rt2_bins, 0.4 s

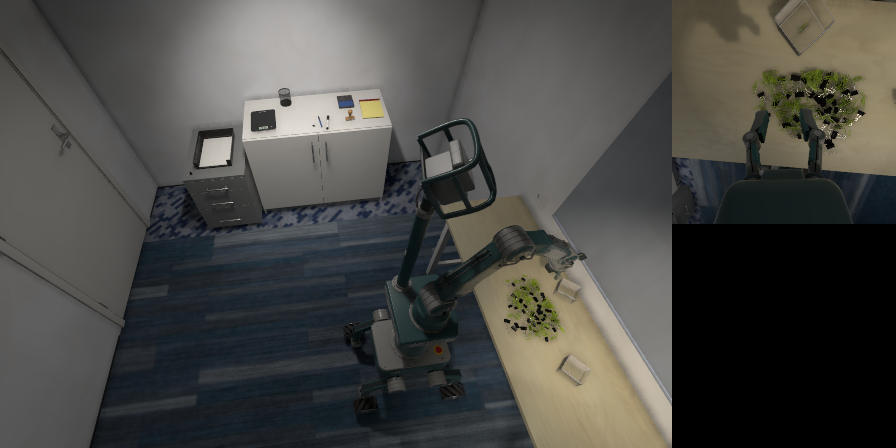R 564 62 940, 31 5 -95, 12 -99 -1, 35. Base. Camera -413 -478 2236, 6 58 -81, 99 -13 -2

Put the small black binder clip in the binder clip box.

0 128 130 128 128 128 128 128 109 191 155
